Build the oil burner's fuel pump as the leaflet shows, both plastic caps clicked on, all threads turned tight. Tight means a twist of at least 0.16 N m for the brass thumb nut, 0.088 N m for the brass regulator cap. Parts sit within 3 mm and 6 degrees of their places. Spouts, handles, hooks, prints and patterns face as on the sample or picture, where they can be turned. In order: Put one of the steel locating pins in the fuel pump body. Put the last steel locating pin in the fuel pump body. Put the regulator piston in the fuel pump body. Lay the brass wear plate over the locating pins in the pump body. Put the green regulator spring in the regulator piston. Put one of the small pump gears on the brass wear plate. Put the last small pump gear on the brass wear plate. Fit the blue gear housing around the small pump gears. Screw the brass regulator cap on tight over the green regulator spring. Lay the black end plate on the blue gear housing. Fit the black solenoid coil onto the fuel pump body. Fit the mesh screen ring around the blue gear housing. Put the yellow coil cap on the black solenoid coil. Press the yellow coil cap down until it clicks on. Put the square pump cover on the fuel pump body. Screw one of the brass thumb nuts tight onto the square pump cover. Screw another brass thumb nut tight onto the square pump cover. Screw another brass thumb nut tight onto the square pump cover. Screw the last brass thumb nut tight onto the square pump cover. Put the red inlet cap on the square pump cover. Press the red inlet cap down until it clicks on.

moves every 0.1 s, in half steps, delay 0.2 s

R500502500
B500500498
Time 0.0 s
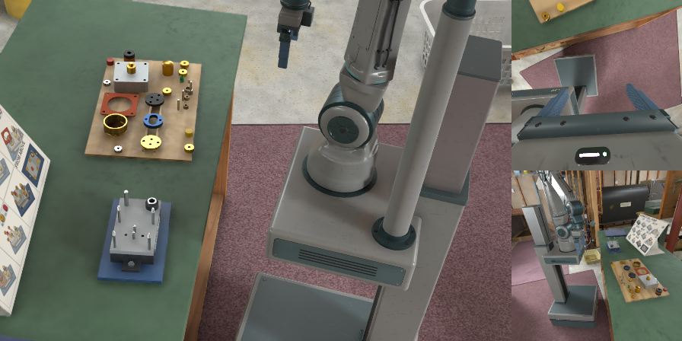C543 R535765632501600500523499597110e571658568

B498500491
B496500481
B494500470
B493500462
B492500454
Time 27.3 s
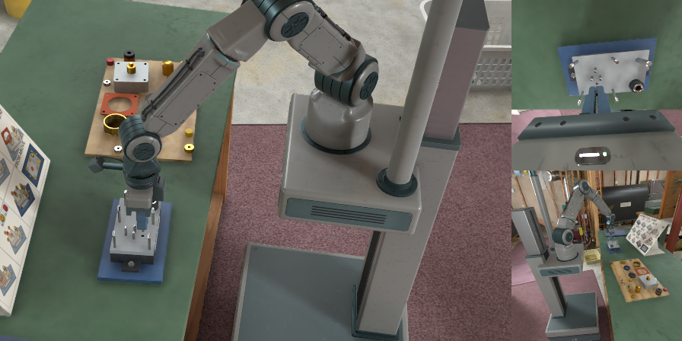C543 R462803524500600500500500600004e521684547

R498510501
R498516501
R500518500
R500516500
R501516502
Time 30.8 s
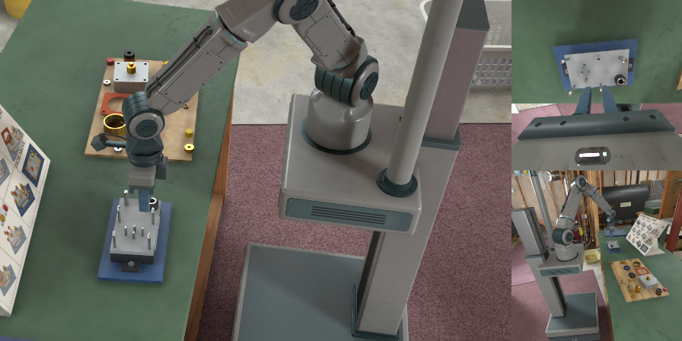C543 R463793533500600501500499600020e526677554

R512492615e514470557
R513498617
R514502616
R512506615
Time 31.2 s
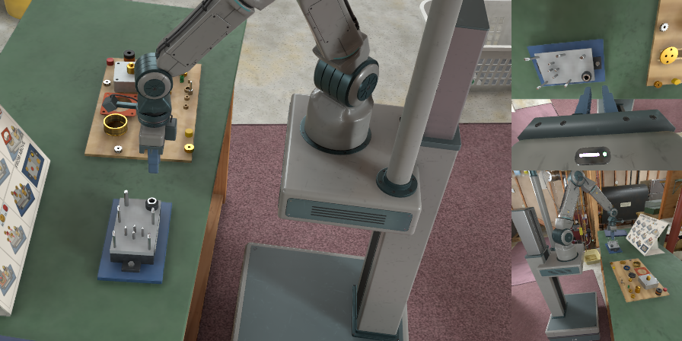C543 R465788555500600500500500600020e529670567

R514508614
R511510613500500500500
R514512614
R512516615
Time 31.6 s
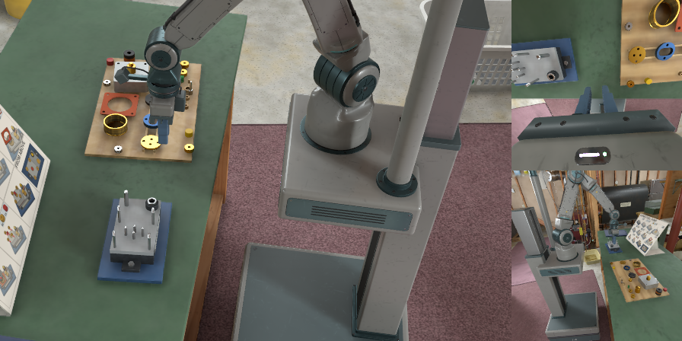C543 R468789579500600500500500600020e529667577

R512518615
R513520612
R511520613
R511522613e474510539
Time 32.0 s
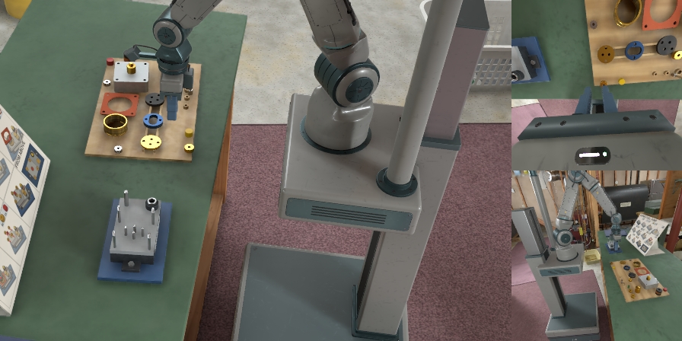C543 R471791602500600500500500600020e526667586

R511524613e470512541
R513526612e470516547
R513526612e470518553
R513528612501500502500e470520558
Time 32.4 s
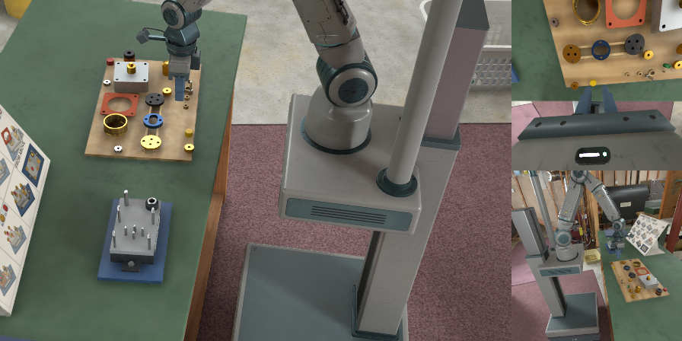C543 R473795625500600500500500600020e520669595

R511530607e471522560
R509530590
R507528572
R505522549
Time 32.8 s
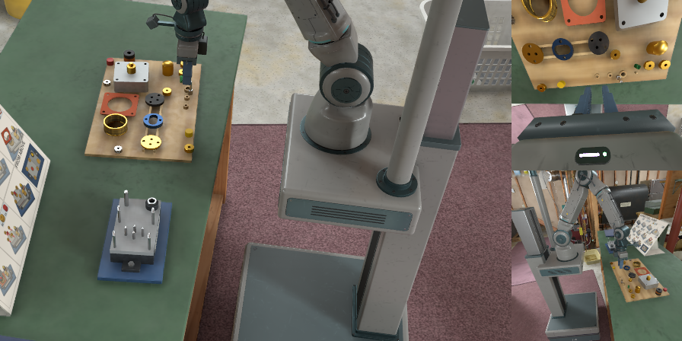C543 R476800648500600500500500600020e513674607

R505518530
R501512515
R500508506
hold
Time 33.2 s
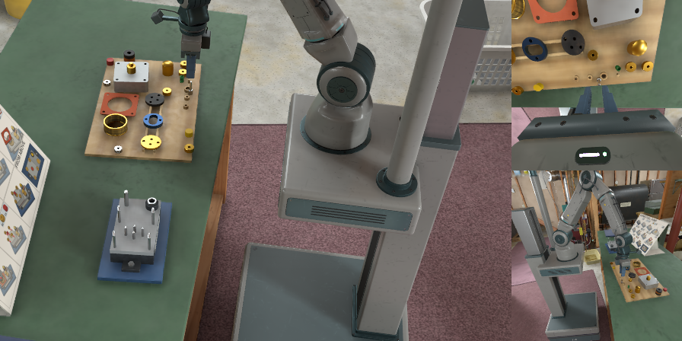C543 R477805659500600500500500600020e509678615

hold
hold
R500512500
R500524500
R500538500
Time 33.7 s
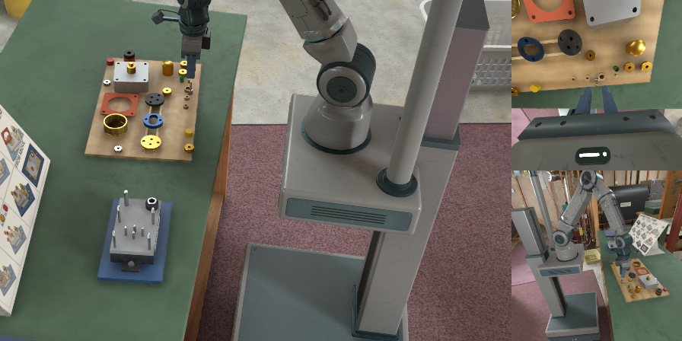C543 R477806660500600500500500600020e509678616

R500544500
R502538499
R500528500
R500516500
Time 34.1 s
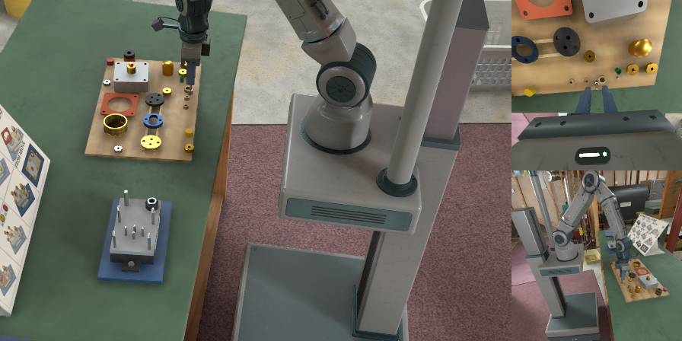C543 R477812660500600500500500600020e506681619

R500510500
hold
hold
hold
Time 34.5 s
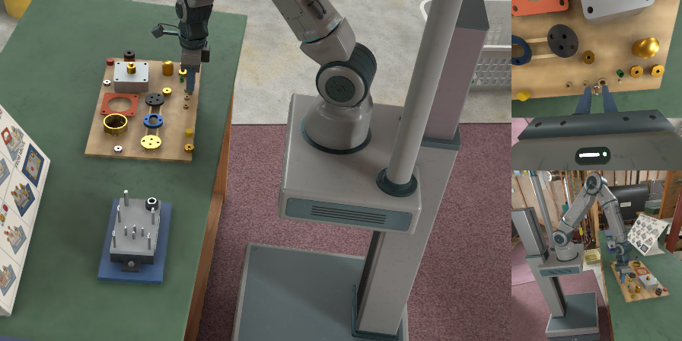C543 R477816660500600500500500600020e504683620

R500502500500500500497
hold
R500502500500500500497
hold
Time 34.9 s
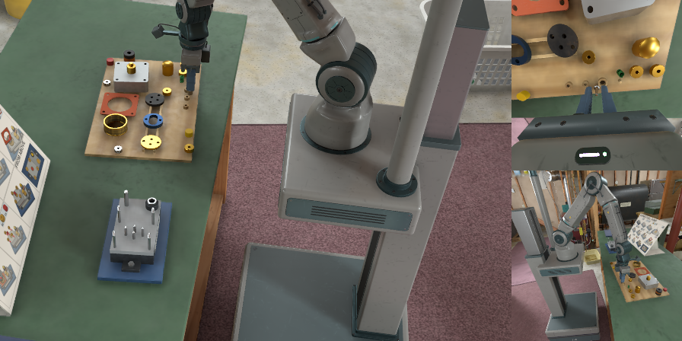C543 R477816660500600500500500600017e504683620

R500502500500500500497
hold
R500502500500500500497
hold
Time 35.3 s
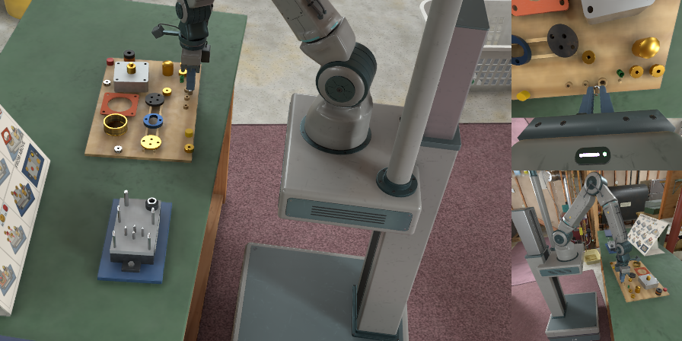C543 R477816660500600500500500600011e504683620

R500502500500500500497
hold
hold
hold
